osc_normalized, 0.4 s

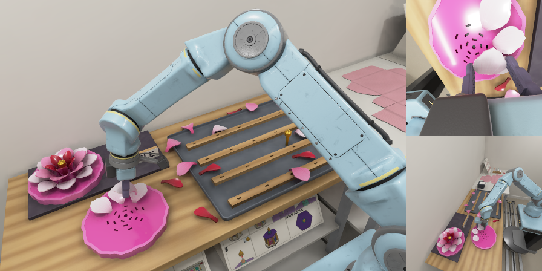R 522 374 95, -5 23 -97, 100 -5 -7, 51. Base. Camera -27 386 615, 74 -32 -59, -45 -89 -8

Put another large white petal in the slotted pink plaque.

[-0.130, 0.361, -0.080, 0.092, -0.171, 0.373, -0.14, 0.000, 0.000, 0.000]
